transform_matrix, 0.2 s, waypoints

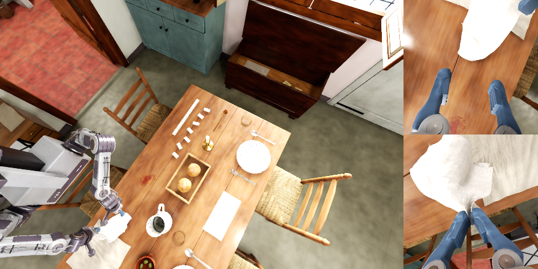R 338 -151 903, -11 2 -99, -19 -98 0, 2. L 384 -1 933, 5 -39 -92, -99 -12 0, 51. Base. Camera 776 336 1927, -21 27 -94, 85 52 -5
right matrix: 0.975 -0.194 -0.106 0.338 -0.192 -0.981 0.022 -0.151 -0.108 -0.001 -0.994 0.903; gripper: 0.002
left matrix: 0.112 -0.992 0.052 0.384 -0.911 -0.123 -0.394 -0.001 0.397 -0.003 -0.918 0.933; gripper: 0.051
base: 0.000 0.000 0.000

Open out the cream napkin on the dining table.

right matrix: 0.816 -0.567 -0.111 0.350 -0.561 -0.824 0.082 -0.135 -0.138 -0.005 -0.990 0.963; gripper: 0.000
left matrix: 0.103 -0.992 0.066 0.382 -0.823 -0.122 -0.555 0.005 0.559 0.003 -0.829 0.932
